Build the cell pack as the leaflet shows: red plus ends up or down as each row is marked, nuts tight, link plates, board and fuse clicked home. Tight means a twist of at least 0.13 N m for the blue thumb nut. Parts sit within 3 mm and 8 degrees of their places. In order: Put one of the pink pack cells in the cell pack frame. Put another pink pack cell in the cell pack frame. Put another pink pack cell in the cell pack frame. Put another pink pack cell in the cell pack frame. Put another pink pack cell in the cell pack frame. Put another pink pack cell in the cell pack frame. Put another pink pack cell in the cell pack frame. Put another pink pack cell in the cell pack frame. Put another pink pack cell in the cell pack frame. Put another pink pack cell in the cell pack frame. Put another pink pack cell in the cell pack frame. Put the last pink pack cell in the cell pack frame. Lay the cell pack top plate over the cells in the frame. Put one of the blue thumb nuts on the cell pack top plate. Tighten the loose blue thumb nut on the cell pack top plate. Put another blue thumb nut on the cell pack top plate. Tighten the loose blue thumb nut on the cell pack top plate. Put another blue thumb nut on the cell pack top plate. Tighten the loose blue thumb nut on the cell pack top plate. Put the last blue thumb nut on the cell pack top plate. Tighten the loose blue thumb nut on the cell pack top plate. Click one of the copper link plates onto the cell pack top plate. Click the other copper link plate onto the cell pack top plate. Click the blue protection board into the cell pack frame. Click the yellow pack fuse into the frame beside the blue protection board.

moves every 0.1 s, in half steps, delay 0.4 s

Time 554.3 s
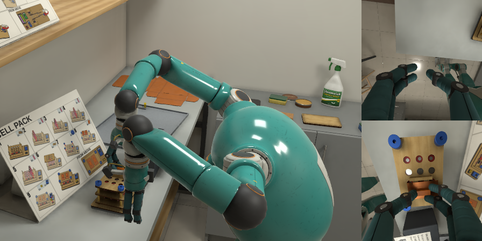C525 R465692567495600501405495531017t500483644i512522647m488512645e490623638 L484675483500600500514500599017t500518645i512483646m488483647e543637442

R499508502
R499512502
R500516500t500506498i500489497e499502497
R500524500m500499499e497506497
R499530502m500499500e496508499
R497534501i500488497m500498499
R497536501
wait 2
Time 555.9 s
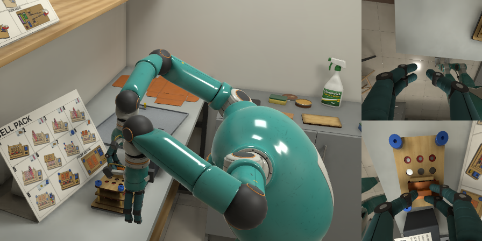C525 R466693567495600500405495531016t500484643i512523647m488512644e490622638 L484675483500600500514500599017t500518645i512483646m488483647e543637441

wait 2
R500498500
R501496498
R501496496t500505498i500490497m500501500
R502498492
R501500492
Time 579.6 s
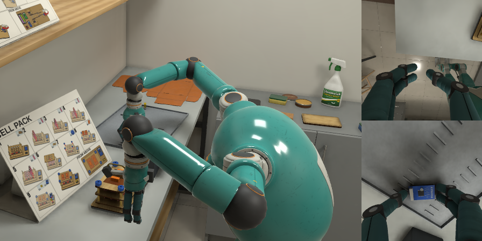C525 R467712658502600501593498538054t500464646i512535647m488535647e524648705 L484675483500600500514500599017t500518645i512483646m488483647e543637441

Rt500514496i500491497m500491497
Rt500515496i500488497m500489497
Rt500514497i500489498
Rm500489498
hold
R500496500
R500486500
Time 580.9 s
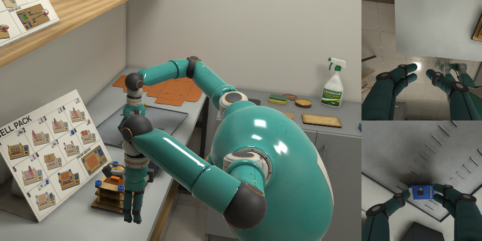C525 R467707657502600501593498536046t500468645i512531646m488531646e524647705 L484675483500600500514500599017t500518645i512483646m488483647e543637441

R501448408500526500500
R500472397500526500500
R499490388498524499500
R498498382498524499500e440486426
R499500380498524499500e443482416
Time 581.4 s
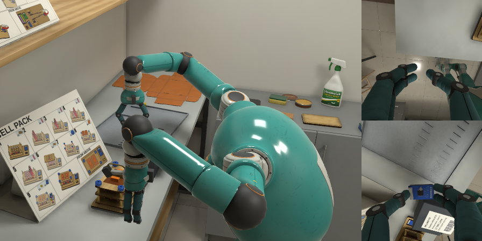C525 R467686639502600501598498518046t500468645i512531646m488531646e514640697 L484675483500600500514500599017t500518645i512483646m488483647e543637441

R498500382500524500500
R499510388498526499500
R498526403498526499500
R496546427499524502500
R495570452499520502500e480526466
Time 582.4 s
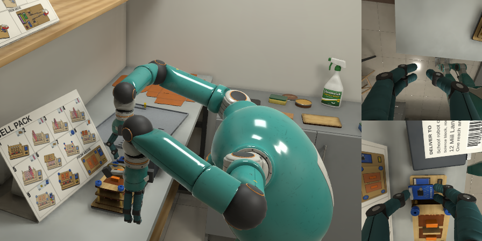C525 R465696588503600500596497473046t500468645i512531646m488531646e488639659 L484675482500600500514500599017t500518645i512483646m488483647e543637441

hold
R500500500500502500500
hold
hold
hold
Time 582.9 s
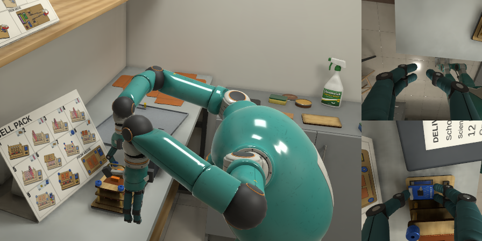C525 R465706587503600500596497471046t500468645i512531646m488531646e486645658 L484675483500600500514500599017t500518645i512483646m488483647e543637441

R500502500500498500500
R501506503500496500500
R501510503500496500500
R502512501500496500500
R500512500
R500510500
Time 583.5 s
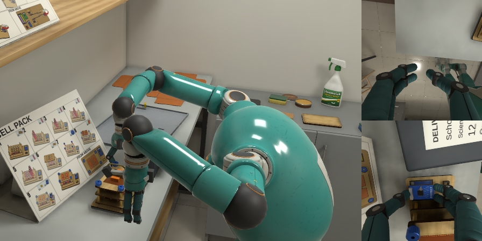C525 R465706587503600500596497471046t500468645i512531646m488531646e486645658 L484675483500600500514500599017t500518645i512483646m488483647e543637441

R500506500
R500504500
R500504500
hold
R501502498
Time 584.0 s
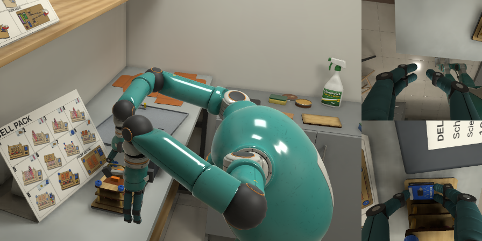C525 R465709587503600500596497473046t500468645i512531646m488531646e486647658 L484675483500600500514500599017t500518645i512483646m488483647e543637441

hold
Rt500510498i500492499m500492499
Rt500503500i500497500m500497500
R500500500t500499500i500501500m500501500
Rt500498500i500502500m500502500
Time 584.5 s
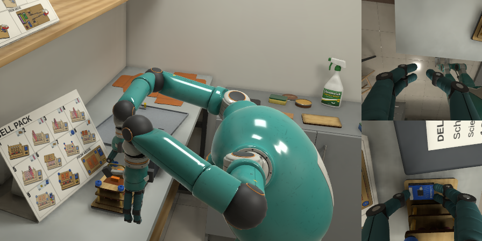C525 R465709587503600500596497473045t500469645i512531646m488531646e486647659 L484675483500600500514500599017t500518645i512483646m488483647e543637441

R500498500t500497500i500503500m500503500
R500496500t500497500i500503500m500503500
R500492500502500501500
R500486500503500505500t500498500i500502500
R500484500501502509500
R502488501502504513500
R502494501503504516500
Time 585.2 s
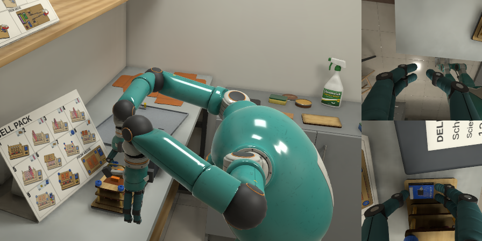C525 R465709587503600500596497473053t500465645i512534647m488535647e486647659 L484675483500600500514500599017t500518645i512483646m488483647e543637441

R503496499504504514500
R501498498503502509500e501486496
R500500500501502504500
hold
R500500500500500500500
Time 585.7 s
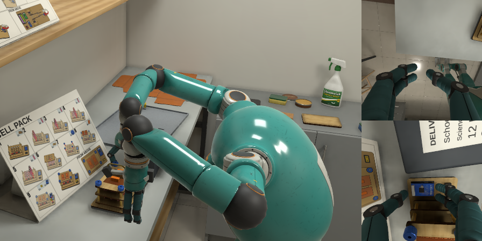C525 R465706587492600502595508471055t500463645i512535647m488535647e487643659 L484675483500600500514500599017t500518645i512483646m488483647e543637441

hold
Rt500504500i500496500m500496500
Rt500512500i500488500m500488500
Rt500512500i500488500m500488500
Rt500511500i500489500m500489500
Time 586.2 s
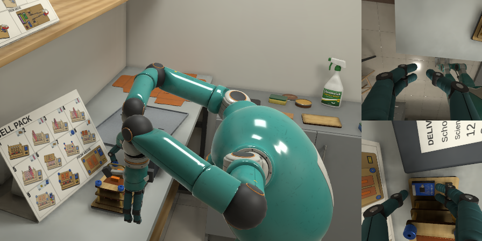C525 R465706587489599503595512470055t500463645i512535647m488535647e487642658 L484675483500600500514500599017t500518645i512483646m488483647e543637441

R500502500t500504499i500497499m500497499
Rt500503500i500497500m500497500
R500502500t500504499i500497499m500497499
Rt500508498i500493499m500493499
R500502500t500501500i500499500m500499500
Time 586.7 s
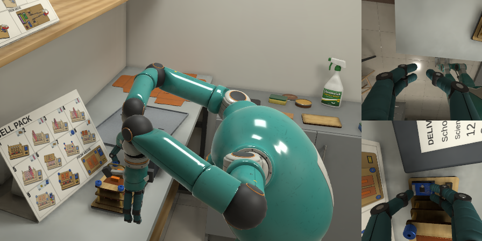C525 R465706587489599503595512470030t500476646i512523647m488523647e487642658 L484675483500600500514500599017t500518645i512483646m488483647e543637441

Rt500504499i500496499m500497499
R500502500t500497502i500502501m500502501
R500504500t500497501
R500506500
R500510500
R500512500
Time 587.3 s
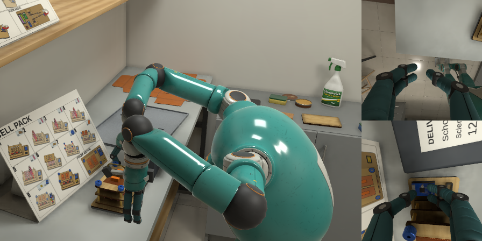C525 R465706587489599503595512470021t500481644i512519646m488519646e487642658 L484675483500600500514500599017t500518645i512483646m488483647e543637441

R500512500
R500518500
R499520502
R497520501t500501500i500502501m500502501
hold
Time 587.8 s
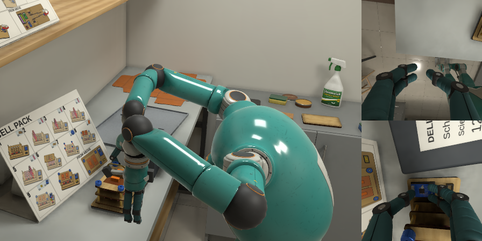C525 R465708587489599503595512470025t500478645i512520646m488520646e486643658 L484675483500600500514500599017t500518645i512483646m488483647e543637441

Rt500502500i500504502m500504502
R497510501
R497502501i500505502
R497494501t500502500i500505502m500505502
R500490500i500504502
R500490500t500500499m500502501
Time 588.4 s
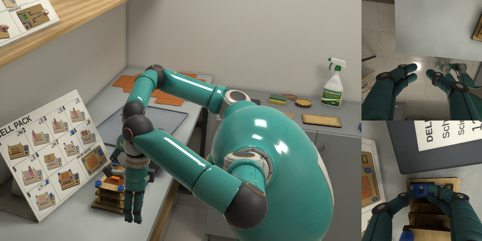C525 R466708587489599503595511470024t500477646i512518645m488518645e486643658 L484675483500600500514500599017t500518645i512483646m488483647e543637441

Rt500499500i500499500m500499500
Ri500497499m500498499
R500500500m500498499
R500498500t500504500i500495499m500495499
R500490500t500503499m500496499
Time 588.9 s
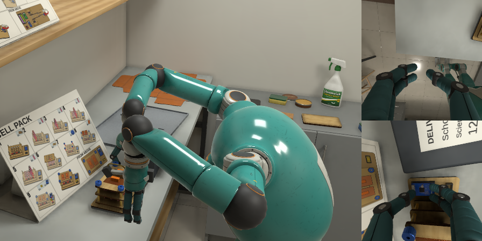C525 R465706587489599503595511470027t500479645i512523648m488523648e487643658 L484675483500600500514500599017t500518645i512483646m488483647e543637441

R501476503500502500500t500503500m500497500
R503450505498510499500t500503499i500497499m500497499
R504428514497522501500t500508497i500494498m500494498e517456512
R504422533496536501500t500502500i500498500m500498500e526454531
R505432556494548500500t500504499i500496499m500497499e533462548
R504458585494552500500t500496502i500503501m500502501
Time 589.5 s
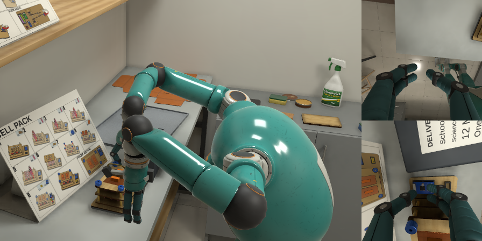C525 R466702587489599503594511468019t500482645i512518647m488518646e487641658 L484675483500600500514500599017t500518645i512483646m488483647e543637441

R503484608494554500500m500502501
R503496619494556500500i500503501
R503500621494554500500e569504592
R503500621494554500500e575504585
R503500621494554500500e580508578
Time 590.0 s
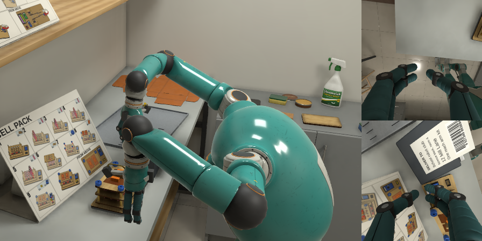C525 R467686603489599503575510434013t500485644i512515646m488515646e495632669 L484675482500600500514500599017t500518645i512483646m488483647e543637441

R502502623494554500500e581510568
R502506623494556498500e581512560
R503506621494556500500
R505508621496554501500
R503508621496554501500
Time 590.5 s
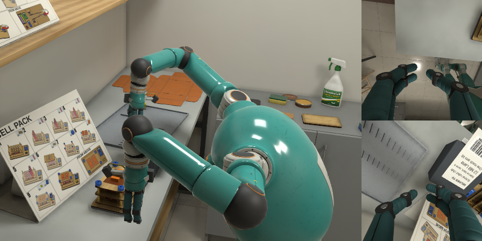C525 R468686636490599502532505405017t500483645i512517646m488516647e514634694 L484675483500600500514500599017t500518645i512483646m488483647e543637441

R503508621494554500500
R503508621494554500500
R503508619494554498500
R505510621496554499500
R504510623496556501500
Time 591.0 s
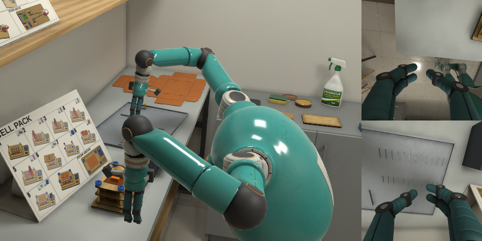C525 R469688669490600501480499402017t500483645i512517646m488516647e536637707 L484675483500600500514500599017t500518645i512483646m488483647e543637441

R503508621496556501500
R503508621496554501500
R503508621496554501500
R505508621494554498500
R505510621494554498500
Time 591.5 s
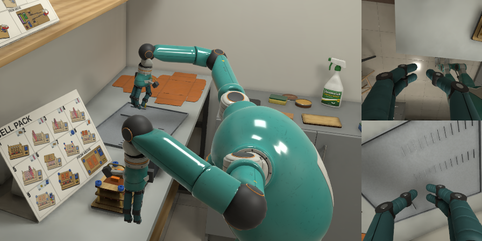C525 R471690703491600500434494425017t500483645i512517646m488516647e549639711 L484675483500600500514500599017t500518645i512483646m488483647e543637441

R503512619496554499500e468502494
R503514608498550499500
R499516592497542501500
R500530563498528499500
R498536533500514500500
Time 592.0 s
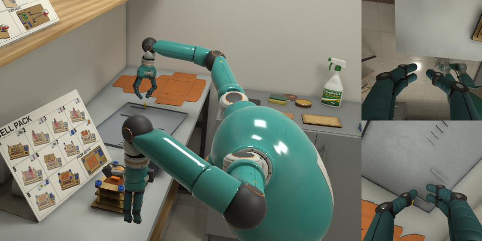C525 R472693736492600499405492468017t500483645i512517646m488516647e548641712 L484675483500600500514500599017t500518645i512483646m488483647e543637441

R498530512502506501500
R499520502
R498510499
R500504500
hold
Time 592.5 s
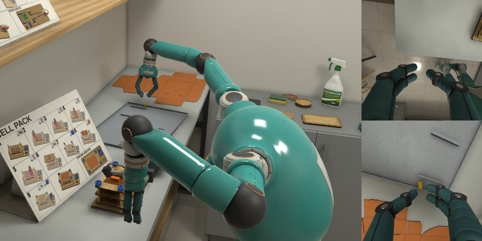C525 R473699754492600499400492496017t500483645i512517646m488516647e538644710 L484675483500600500514500599017t500518645i512483646m488483647e543637441

hold
hold
R500508500
R501516498500498500500
R501526498500496500500
R501532498
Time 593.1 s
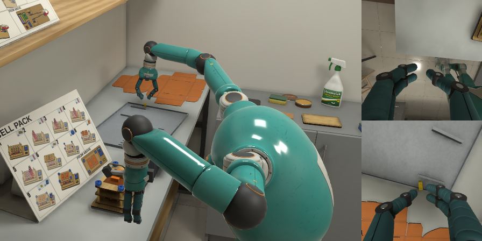C525 R473701754492600500400492496017t500483645i512517646m488516647e538644710 L484675483500600500514500599017t500518645i512483646m488483647e543637441

R501532498500498500500
R501526498
R500520500
R500512500
R500506500
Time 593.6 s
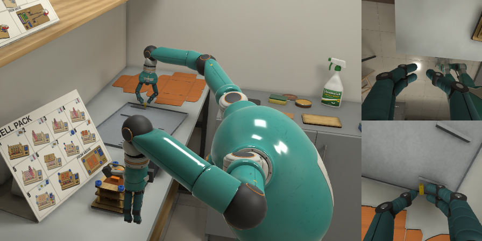C525 R473707753492600500400492494017t500483645i512517646m488516647e539645711 L484675483500600500514500599017t500518645i512483646m488483647e543637441

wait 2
R500500500t500505500i500496500m500495500
hold
Rt500505500i500495500m500495500
R500500500t500505500i500495500m500495500
Rt500505500i500495500m500495500
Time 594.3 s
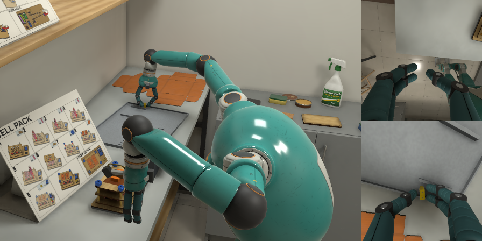C525 R473711753492600500401492494017t500483645i512517646m488516647e539646711 L484675483500600500514500599017t500518645i512483646m488483647e543637441

Rt500499500i500497500m500499500
Rt500506497i500495498m500495498
Rt500512494i500490496m500491496
Rt500517492i500487494m500488494
R500498500
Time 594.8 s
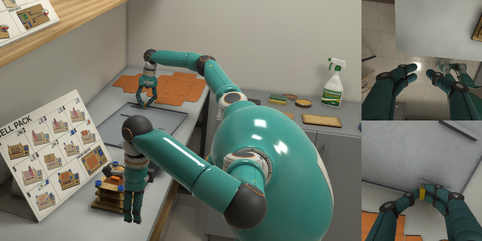C525 R473711753492600500401492494007t500488646i512514647m488511647e539646711 L484675483500600500514500599017t500518645i512483646m488483647e543637441

Rt500511495i500491496m500491496
R500496500
Ri500492497
R500498500
R500498500
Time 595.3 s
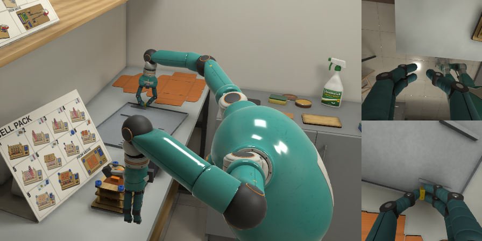C525 R473711753492600500400492494004t500489645i512512646m488510646e539646711 L484675483500600500514500599017t500518645i512483646m488483647e543637442

hold
R500498500
hold
hold
hold
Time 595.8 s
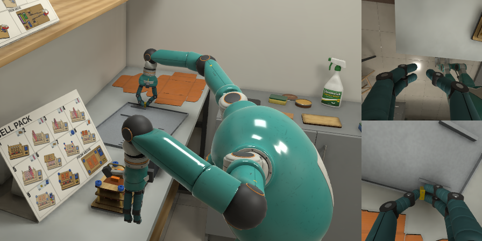C525 R473710753492600500400492494005t500489645i512512646m488510646e539646711 L484675483500600500514500599017t500518645i512483646m488483647e543637441

R503498499
R505498497
R513498494
R520498490
R527498488
R530500486
R526502483498500499500
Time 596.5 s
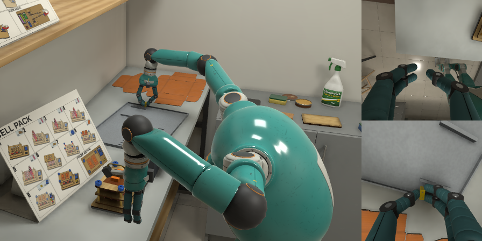C525 R474710753492600500400492494005t500489645i512512646m488510646e540646711 L484675483500600500514500599017t500518645i512483646m488483647e543637442

R520502483
R513504487
R507506492
R503506497
R501504498
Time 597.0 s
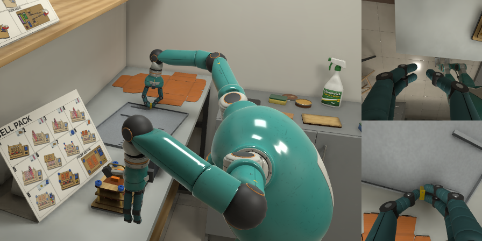C525 R481709749492600499400492494005t500489645i512512646m488510646e550643713 L484675483500600500514500599017t500518645i512483646m488483647e543637441

R500502500
hold
hold
hold
hold
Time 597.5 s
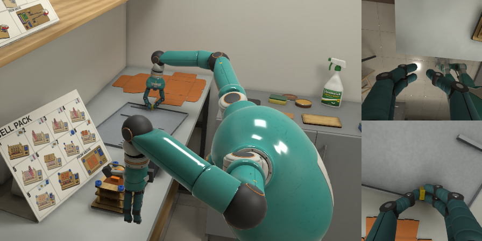C525 R482711748492600499400492494005t500489645i512512646m488510646e552642713 L484675483500600500514500599017t500518645i512483646m488483647e543637441

R500502500
hold
R500502500
R500502500
R500504500
R500500500
Ri500490496
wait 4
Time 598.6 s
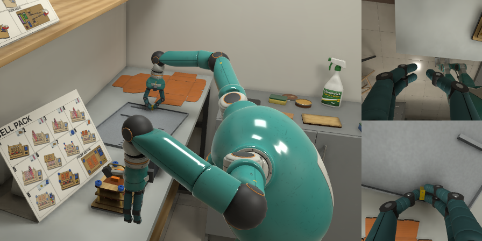C525 R483711748492600499400492494005t500489645i512512646m488510646e552643713 L484675483500600500514500599017t500518645i512483646m488483647e543637441

Rt500510496i500492497m500492497
Rt500504499i500497499m500497499
Rt500499500i500501500m500501500
Rt500498500i500502500m500502500
Rt500497500i500503500m500503500
Rt500496500i500504500m500504500
hold
Rt500497500i500501500m500504500
Rt500498500
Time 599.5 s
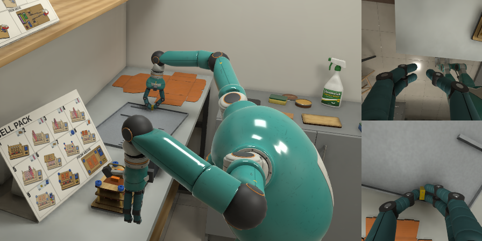C525 R483711748492600499400492494008t500488645i512514647m488512647e552642713 L484675483500600500514500599017t500518645i512483646m488483647e543637441

hold
Rt500499500
hold
hold
hold
hold
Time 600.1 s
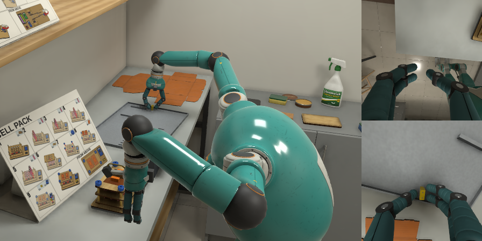C525 R483711748492600499400492494018t500482646i512517647m488517647e552643713 L484675483500600500514500599017t500518645i512483646m488483647e543637441

hold
R500502500500508500500
R499504502500514500500
R499504504500518500500
R499504504500516500500
R499502502500510500500
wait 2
Rt500504500i500496500m500496500
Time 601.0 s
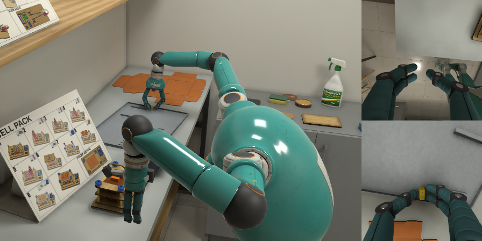C525 R482712748492600500400492505018t500482646i512517647m488517647e552643713 L484675483500600500514500599017t500518645i512483646m488483647e543637441

Rt500505500i500495500m500495500
Rt500505500i500495500m500495500
Rt500505500i500495500m500495500
Rt500505500i500495500m500495500
Rt500501500i500499500m500499500
Rt500506497i500495498m500495498
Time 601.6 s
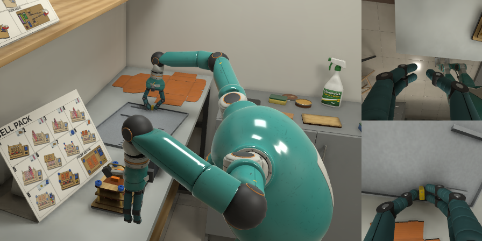C525 R482712748492600500401492507012t500485646i512514647m488515647e552643713 L484675483500600500514500599017t500518645i512483646m488483647e543637441

Rt500512493i500490495m500490495
Rt500517491i500487494m500487494
Rt500515492
Rt500515493
hold
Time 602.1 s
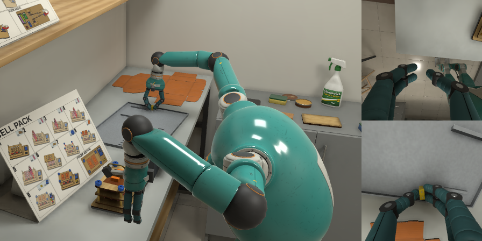C525 R482712748492600500401492507006t500488646i512511647m488511647e552643713 L484675483500600500514500599017t500518645i512483646m488483647e543637441

hold
R501490498
R500478494502498501500
R500466473503488499500
R501462446503474499500
R500464416503460499500
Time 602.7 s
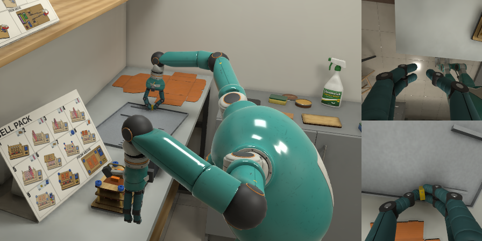C525 R482712748492600500401492507004t500489645i512510646m488511646e552643713 L484675483500600500514500599017t500518645i512483646m488483647e543637441

R500470391503450497500
R500472378504444495500
R498474375501442496500
R498476375501440496500
R499476374501440496500
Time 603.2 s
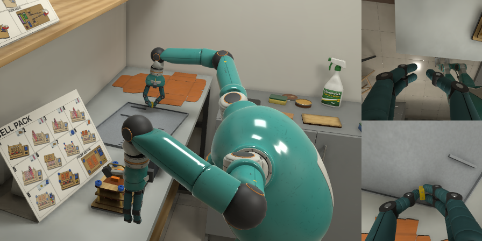C525 R482704737493600501401493489004t500489645i512510646m488511646e557640713 L484675483500600500514500599017t500518645i512483646m488483647e543637442

R499474374501442496500
R499474374501442496500
R498476375499442496500
R498476375499440496500
R498476375499440497500e433498487
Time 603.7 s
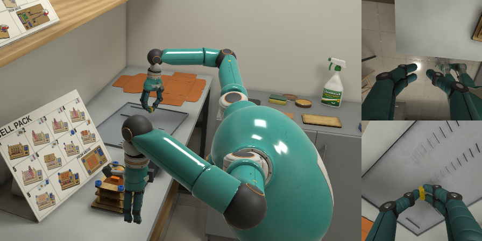C525 R482697703496600501421497439004t500489645i512510646m488511646e558639712 L484675483500600500514500599017t500518645i512483646m488483647e543637441

R498476375499442497500e423490477
R498474375499442497500
R500478376499442496500
R501482374499442497500
R499488374499442497500
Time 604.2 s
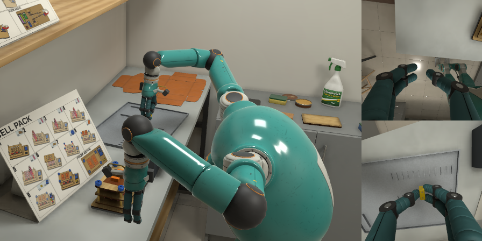C525 R481690669499600499465499406004t500489645i512510646m488511646e544639710 L484675483500600500514500599017t500518645i512483646m488483647e543637441

R499494374499442497500e403492429
R499498374497442497500e410490420
R502500372496442499500e416492410
R502500372496442499500
R500504376496442499500
